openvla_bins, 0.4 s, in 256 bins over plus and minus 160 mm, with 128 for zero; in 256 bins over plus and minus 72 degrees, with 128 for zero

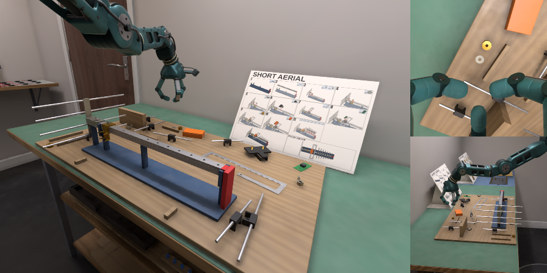R -133 -147 832, -5 93 38, -54 29 -79, 28, tips 0 -22 136, 19 11 136, -19 11 137. Base. Camera 315, 5 -92 -38

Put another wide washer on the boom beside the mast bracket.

126 155 139 128 128 128 48 128 128 128 128 128 128 128 128 128 128 128 128
